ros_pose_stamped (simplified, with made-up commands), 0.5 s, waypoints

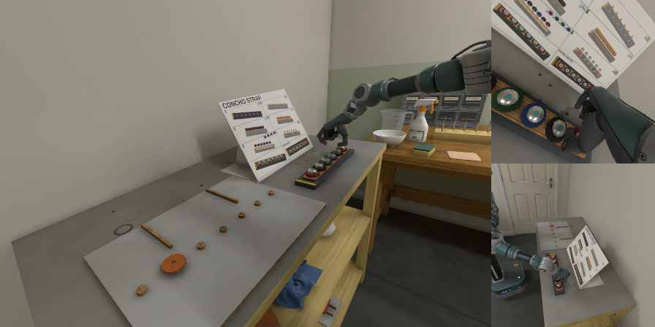R 412 -719 48, 0 0 -100, 98 -21 0, 26, tips 17 19 107, 16 74 107, 6 44 74, -10 40 66, -21 39 60. Base. Camera 283 194 352, 47 -80 -37, -88 -47 -9
pose: {position: {x: 0.4117, y: -0.7187, z: 0.0480}, orientation: {x: -0.777, y: -0.630, z: 0.000, w: 0.002}}
gripper: {position: 0.0255}
thumb: {thumb_x: 0.0167, thumb_y: 0.0185, thumb_z: 0.1071}
index: {index_x: 0.0163, index_y: 0.0744, index_z: 0.1075}
middle: {middle_x: 0.0064, middle_y: 0.0436, middle_z: 0.0741}
ring: {ring_x: -0.0099, ring_y: 0.0401, ring_z: 0.0658}
little: {little_x: -0.0212, little_y: 0.0387, little_z: 0.0597}
base: {forward: 0.0000, left: 0.0000, turn_left: 0.000}

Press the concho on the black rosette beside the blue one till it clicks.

pose: {position: {x: 0.4144, y: -0.7052, z: 0.0267}, orientation: {x: -0.777, y: -0.630, z: -0.002, w: 0.003}}
gripper: {position: 0.0247}
thumb: {thumb_x: 0.0166, thumb_y: 0.0188, thumb_z: 0.1068}
index: {index_x: 0.0163, index_y: 0.0747, index_z: 0.1075}
middle: {middle_x: 0.0064, middle_y: 0.0437, middle_z: 0.0742}
ring: {ring_x: -0.0099, ring_y: 0.0403, ring_z: 0.0653}
little: {little_x: -0.0209, little_y: 0.0387, little_z: 0.0597}
base: {forward: -0.0001, left: -0.0001, turn_left: 0.000}
